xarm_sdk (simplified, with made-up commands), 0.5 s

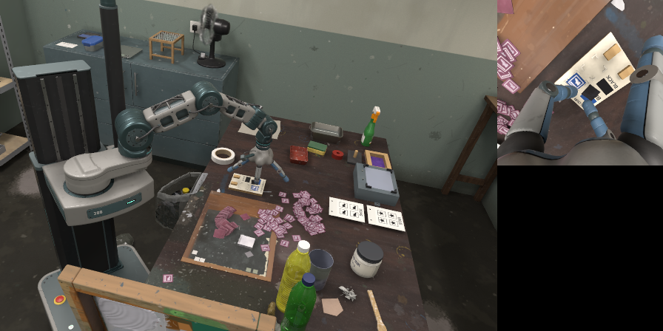R 186 654 56, 0 0 -100, -70 71 0, 20, tips 0 -19 157, 124 0 138, 0 19 157, -124 0 138. Camera 1109 -253 1006, -61 56 -57, 61 78 12
arm.set_servo_cartesian([185.7, 653.9, 56.0, 179.8, 0.1, -135.5])
arm.set_gripper_position(105)
arm.move_thumb(0.0, -19.5, 157.3)
arm.move_index(123.8, 0.0, 138.4)
arm.move_middle(0.0, 19.3, 157.4)
arm.move_ring(-123.8, 0.0, 137.9)

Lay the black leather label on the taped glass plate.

arm.set_servo_cartesian([167.9, 681.6, 52.9, 179.9, 0.0, -129.6])
arm.set_gripper_position(103)
arm.move_thumb(0.0, -18.7, 157.4)
arm.move_index(124.3, 0.0, 138.0)
arm.move_middle(0.0, 18.9, 157.4)
arm.move_ring(-123.7, 0.0, 138.4)
